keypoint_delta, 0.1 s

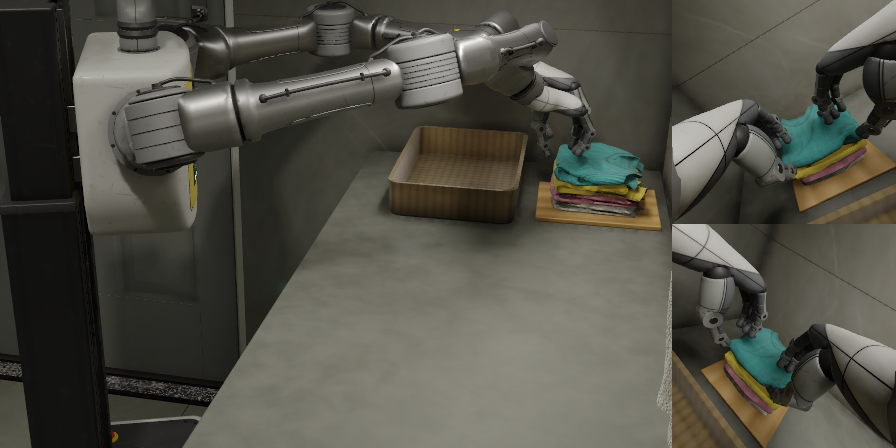R 425 594 1806, 15 97 18, 98 -18 13, 32, tips 15 26 134, 25 75 136, 6 75 135, -11 75 131. L 446 592 1909, 14 97 -19, -96 18 21, 32, tips 15 -27 134, 25 -75 136, 6 -75 136, -12 -75 132. Base. Camera 726, 0 38 92, 100 0 0

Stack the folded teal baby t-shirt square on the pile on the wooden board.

R498483499t500500500i500500500m500501500r500500500 L498484501t500500500i500499500m500500500r500500500 B500500500
